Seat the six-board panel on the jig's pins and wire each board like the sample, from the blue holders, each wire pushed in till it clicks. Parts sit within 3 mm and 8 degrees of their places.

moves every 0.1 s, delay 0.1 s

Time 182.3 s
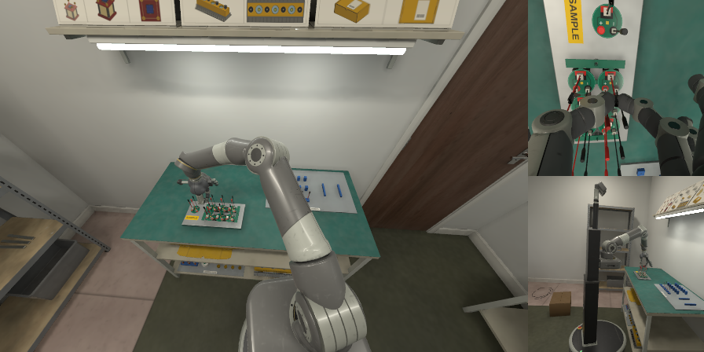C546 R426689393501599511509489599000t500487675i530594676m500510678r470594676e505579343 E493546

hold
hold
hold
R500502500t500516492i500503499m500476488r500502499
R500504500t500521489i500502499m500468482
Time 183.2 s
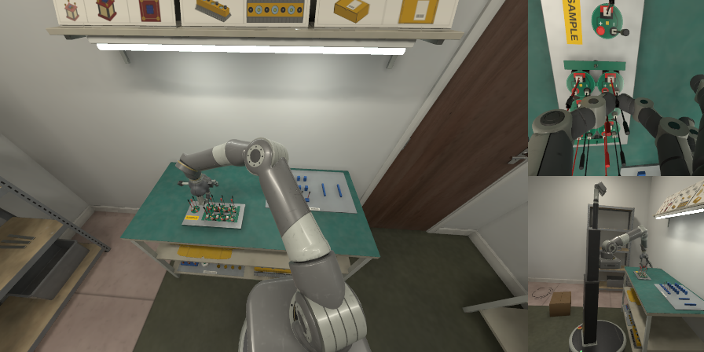C546 R426691393501599512509488599000t500489674i530596676m500510677r470596676e504580344 E493546

R501512499499500499500
Rm500466480r500499500
R501510500
hold
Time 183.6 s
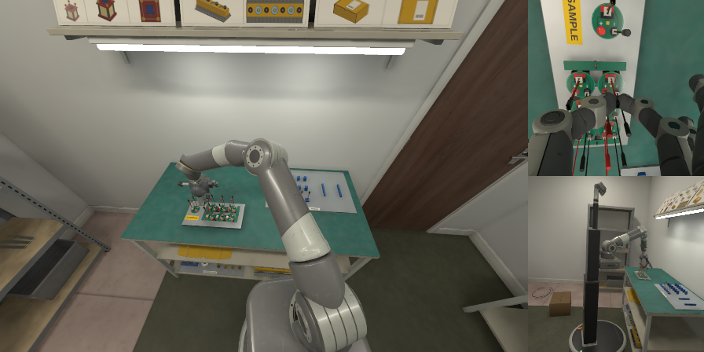C546 R426692393501599512509488599000t500489674i530595676m500510677r470594676e504580344 E493546

R501509500t500514493m500474486
R501506500t500505498m500490496
R501502500t500499500m500500501
R501500500t500498500m500501500
R501499500t500497500m500502500
R501497501t500496500m500503499
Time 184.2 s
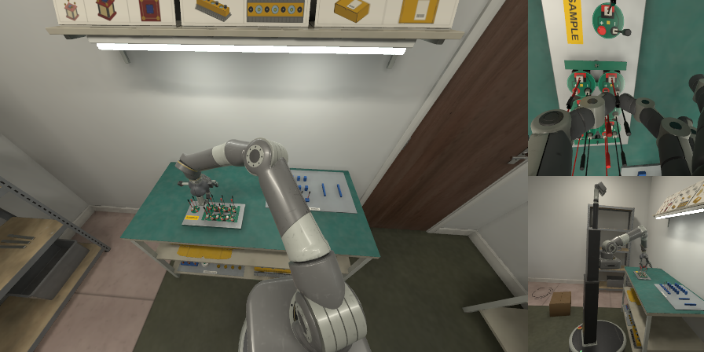C546 R426691393501599511509489599002t500488674i530595676m500513678r470594676e504580343 E493546

R500493501
R500488500
R500483499i500512493m500502500r500513494
R501475500t500498501i500517491r500517491e506489496
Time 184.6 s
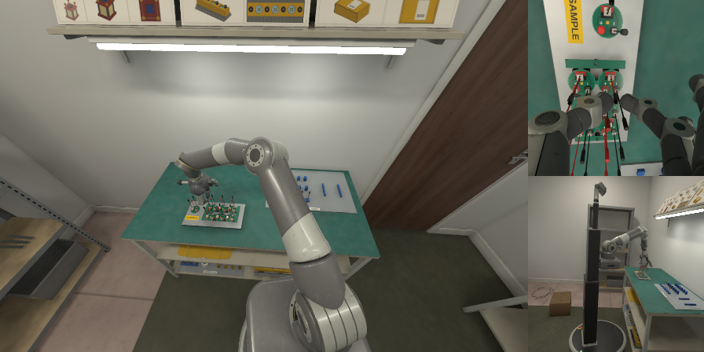C546 R426687393501599511509489599008t500484674i530595676m500515677r470595676e505577342 E493546

R504469501t500497502i500520488m500502501r500517490e509486495
R519472503i500516489r500515490e518480495
R535480506501500500500i500512491r500514489e529478496
R545492508t500499500i500509493r500510492e534481498
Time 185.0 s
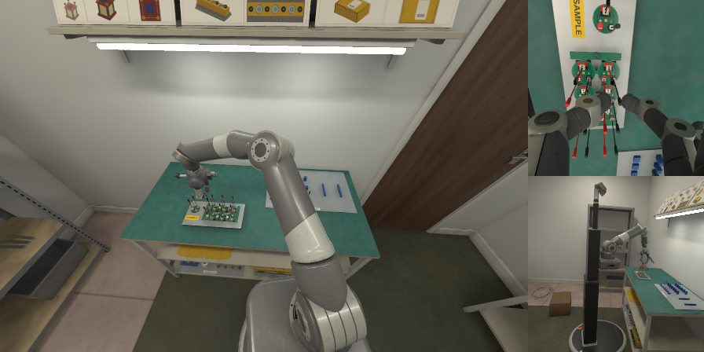C546 R432676394501599512509488599012t500481676i530617663m500517678r470617664e513569340 E493546

R549502508t500499500e534486500
R549507508i500502498r500505496e534489500
R549508508r500504496e532491498
R550507508501500499500i500502498e531492497
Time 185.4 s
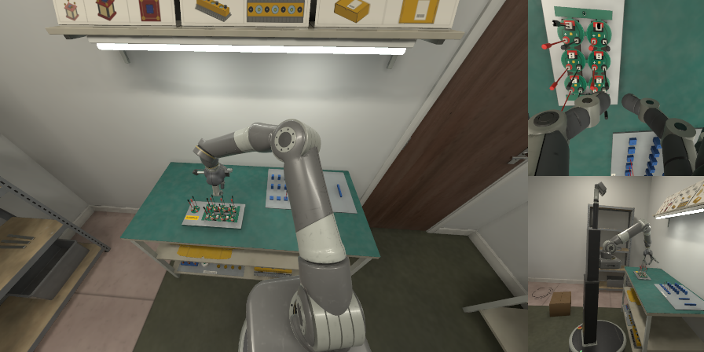C546 R453676397501599512509488599013t500481676i530623659m500518678r470623659e528563339 E493546

R550507509i500503497
R549507508
R549507508500500500500
R549507508i500504496
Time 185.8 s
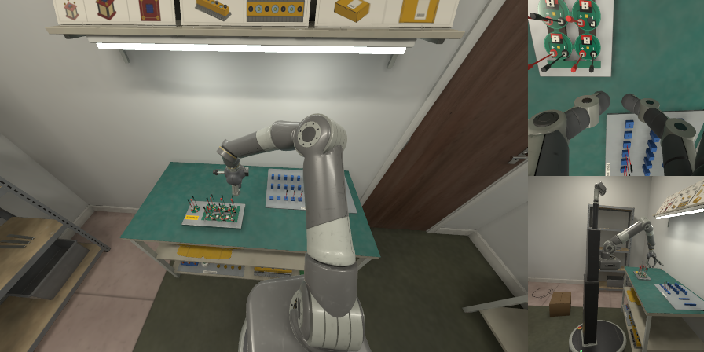C546 R475679400502599514508486599013t500481676i530622660m500518678r470625657e542559337 E493546

R550508508e530498496
R550508509501500500500e530499495
R550507509e527499494
R549506508i500503497e526499494
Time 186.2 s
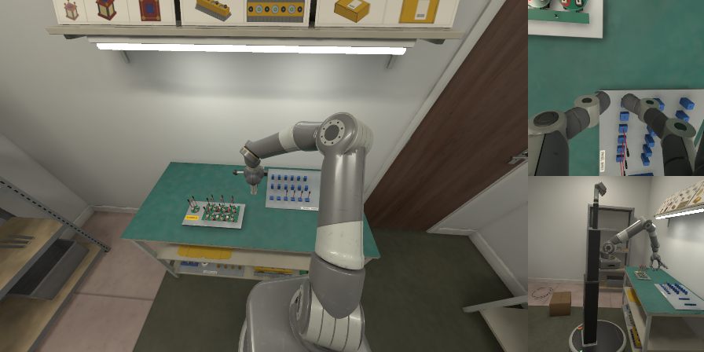C546 R497683404501599515508485599014t500480676i530622659m500518678r470625657e554558334 E493546

R549507508e526501494
R550508508501500499500i500504496e525502494
R549508508e525503493
R547507508
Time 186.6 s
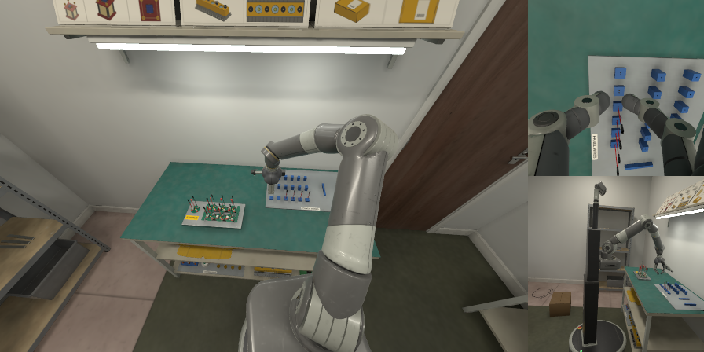C546 R519686407502599516508484598014t500480676i530621660m500518678r470625657e566560331 E493546

R544507508501501500500
R532507505
R520506503
R509503502
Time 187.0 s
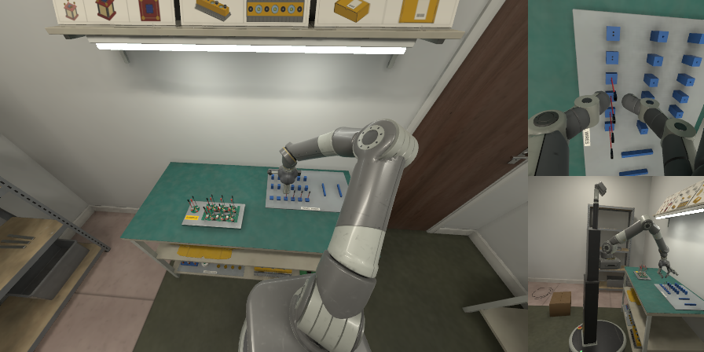C546 R535689410501599516508483598014t500480676i530621660m500518678r470625657e572561329 E493546

hold
R500500500
hold
hold
R500503500500499500500
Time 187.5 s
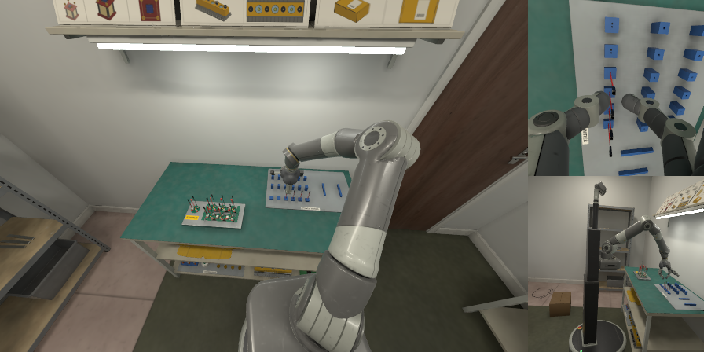C546 R537690410502599517508483598014t500480676i530621660m500518678r470625657e573561329 E493546

R500507500
R500511500
R500514501
R500513501
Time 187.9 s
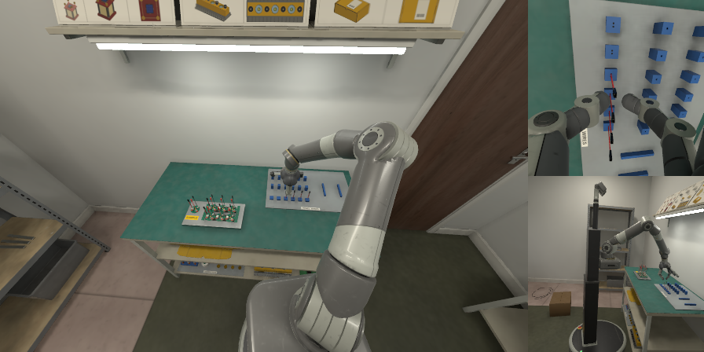C546 R537693410502599516508483598014t500480676i530621660m500518678r470625657e573564331 E493546

R500510500t500504500i500503497m500495500
R500505500t500505500
R499501500501501500500t500505500m500494500e502502501
R500500500500502500500t500505500m500494500
